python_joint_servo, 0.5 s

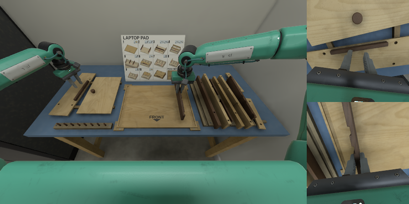R joints 113 34 -119 108 -76 70 -114, 551 -150 74, 0 -1 -100, 1 100 -1, 12. L joints 88 64 -88 86 -91 90 -91, 620 479 65, 0 0 -100, -92 40 0, 29. Torso joints 585. Base. Head 0 52. Camera 131 1 504, 62 0 -79, 0 -100 0
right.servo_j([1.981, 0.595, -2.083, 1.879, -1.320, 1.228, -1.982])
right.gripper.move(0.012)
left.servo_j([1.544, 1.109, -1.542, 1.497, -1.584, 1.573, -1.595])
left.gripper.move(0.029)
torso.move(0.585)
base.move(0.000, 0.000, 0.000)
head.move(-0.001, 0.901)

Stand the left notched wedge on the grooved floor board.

right.servo_j([1.937, 0.309, -2.010, 1.763, -1.271, 1.208, -1.816])
right.gripper.move(0.000)
left.servo_j([1.545, 1.107, -1.543, 1.500, -1.588, 1.578, -1.230])
